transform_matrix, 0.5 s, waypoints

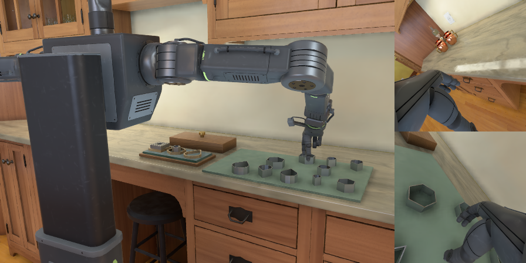R 453 -493 71, -1 1 -100, 97 22 0, 53, tips 13 7 104, 20 72 106, 6 72 105, -8 33 56, -18 33 50. L 268 540 201, 0 0 -100, -71 -70 0, 81, tips 13 10 103, 18 -89 104, 3 -90 105, -11 -90 102, -24 -88 86. Base. Camera -660 -617 403, 88 42 -22, 43 -90 -3
right matrix: -0.223 0.975 -0.006 0.453 0.975 0.223 0.007 -0.493 0.008 -0.005 -1.000 0.071; gripper: 0.053; thumb: 0.013 0.007 0.104; index: 0.020 0.072 0.106; middle: 0.006 0.072 0.105; ring: -0.008 0.033 0.056; little: -0.018 0.033 0.050
left matrix: 0.704 -0.711 0.004 0.268 -0.711 -0.704 -0.003 0.540 0.005 -0.001 -1.000 0.201; gripper: 0.081; thumb: 0.013 0.010 0.103; index: 0.018 -0.089 0.104; middle: 0.003 -0.090 0.105; ring: -0.011 -0.090 0.102; little: -0.024 -0.088 0.086
base: 0.000 0.000 0.000

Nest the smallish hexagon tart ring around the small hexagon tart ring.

right matrix: -0.208 0.978 0.002 0.451 0.978 0.208 0.001 -0.549 0.001 0.002 -1.000 0.055; little: -0.018 0.033 0.049
left matrix: 0.704 -0.710 0.003 0.268 -0.710 -0.704 -0.002 0.540 0.004 -0.001 -1.000 0.201
